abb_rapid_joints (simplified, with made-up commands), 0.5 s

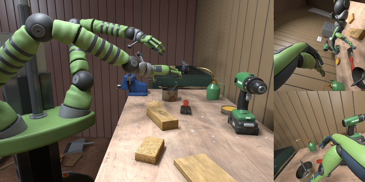R joints -52 57 6 80 -37 -11 74, 445 513 151, -27 78 -57, 86 46 22, 112, tips 15 -22 143, 23 105 144, 6 105 144. L joints 12 -39 -33 124 -139 -34 50, 334 603 281, 62 44 -65, -77 51 -38, 19, tips 14 -24 147, 23 -58 144, 6 -58 144. Torso joints 372. Camera 1052 -286 335, -70 67 -24, 69 72 0
T_ROB_R: MoveAbsJ [-52.0,57.4,5.9,80.0,-37.3,-11.1,74.1], v10, fine, tool0;
T_ROB_R: g_MoveTo 111.9;
T_ROB_R: Set_thumb [15.5,-22.2,142.6];
T_ROB_R: Set_index [23.0,104.6,144.2];
T_ROB_R: Set_middle [5.8,104.8,143.8];
T_ROB_L: MoveAbsJ [12.0,-39.3,-33.0,123.6,-138.8,-34.0,50.5], v10, fine, tool0;
T_ROB_L: g_MoveTo 19.3;
T_ROB_L: Set_thumb [14.4,-24.0,146.8];
T_ROB_L: Set_index [23.3,-58.2,143.6];
T_ROB_L: Set_middle [5.8,-58.3,144.0];
Set_torso [371.8];

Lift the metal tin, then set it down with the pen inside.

Stop;
